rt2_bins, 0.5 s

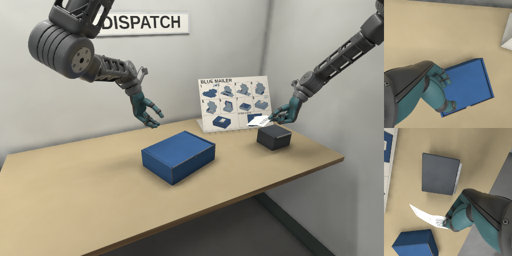R 253 -286 167, 11 94 -33, -17 -31 -94, 0, tips 15 40 124, 17 50 125, 6 45 63, -10 43 56. L 265 215 204, -46 -70 -54, -45 -35 82, 43, tips 15 -19 124, 24 -77 126, 6 -76 125, -10 -40 65. Base. Camera -604 257 577, 88 -18 -43, -21 -98 0

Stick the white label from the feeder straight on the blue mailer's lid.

0 137 218 128 137 153 144 255 128 128 128 128 128 128 128 128 128 128 128 128 106 132 120 147 117 73 124 128 128 128 128 127 128 128 128 128 128 128 128 128 128 128
